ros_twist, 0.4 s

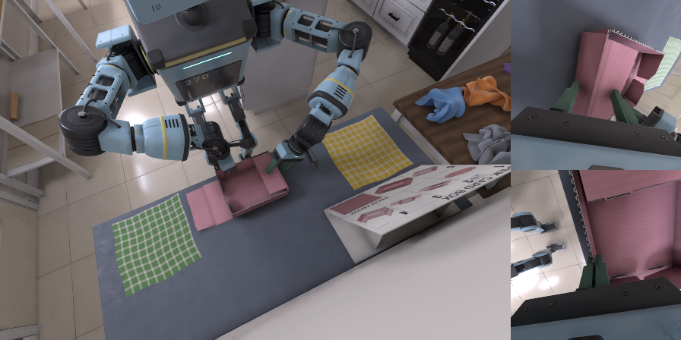R 447 -58 42, 7 14 -99, 100 0 7, 2. L 530 82 63, 0 -57 -82, 0 -82 57, 58. Base. Camera 870 -93 819, -44 13 -89, 39 92 -6

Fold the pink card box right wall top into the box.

right_twist: {linear: {x: 0.000, y: 0.000, z: 0.000}, angular: {x: 0.00, y: 0.00, z: 0.00}}
right_gripper: {position: 0.000}
left_twist: {linear: {x: 0.000, y: -0.005, z: -0.005}, angular: {x: 0.13, y: 0.00, z: 0.00}}
left_gripper: {position: 0.054}
cmd_vel: {linear: {x: 0.000, y: 0.000}, angular: {z: 0.000}}
